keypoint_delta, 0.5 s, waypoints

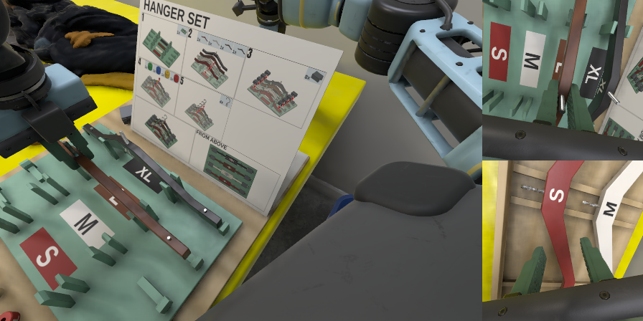R 77 328 657, 4 97 25, 13 -25 96, 46. L -251 256 208, -9 99 5, 58 1 81, 13. Base. Head -34 52. Camera 413, 0 79 61, 100 0 0

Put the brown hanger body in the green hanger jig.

R499521502501500500501499500 L497511507502501484517502505 B500500500 E501500
